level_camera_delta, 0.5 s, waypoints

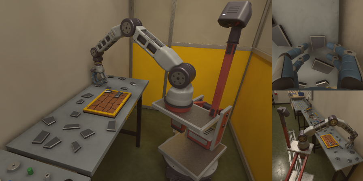R -296 516 1237, -1 100 0, -91 -1 41, 49, tips 18 -33 147, 18 33 146, -18 33 146, -18 -32 146. Base. Camera 546, 1 43 90, 100 -2 0

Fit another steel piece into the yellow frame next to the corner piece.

R498519499499500499499t500500500i500500500m500500500r500500500 B500500500
